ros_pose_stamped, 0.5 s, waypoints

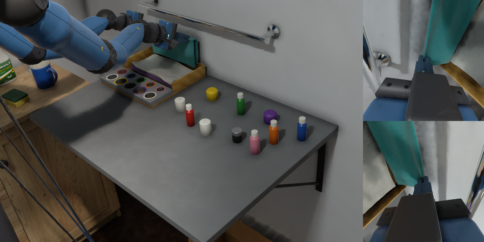R 782 27 159, 88 -8 -47, 47 -4 88, 4. L 798 216 158, 88 -8 -47, -47 5 -88, 4. Base. Camera -323 -1035 846, 57 59 -57, 65 -75 -12
right_pose: {position: {x: 0.7819, y: 0.0270, z: 0.1588}, orientation: {x: 0.632, y: 0.579, z: 0.347, w: 0.381}}
right_gripper: {position: 0.0040}
left_pose: {position: {x: 0.7984, y: 0.2157, z: 0.1584}, orientation: {x: -0.578, y: 0.633, z: -0.379, w: 0.349}}
left_gripper: {position: 0.0039}
base: {forward: 0.0000, left: 0.0000, turn_left: 0.000}

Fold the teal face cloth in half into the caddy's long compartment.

right_pose: {position: {x: 0.7783, y: 0.0268, z: 0.1582}, orientation: {x: 0.637, y: 0.581, z: 0.343, w: 0.373}}
right_gripper: {position: 0.0000}
left_pose: {position: {x: 0.7948, y: 0.2165, z: 0.1579}, orientation: {x: -0.581, y: 0.636, z: -0.374, w: 0.343}}
left_gripper: {position: 0.0000}
base: {forward: 0.0001, left: 0.0002, turn_left: 0.000}
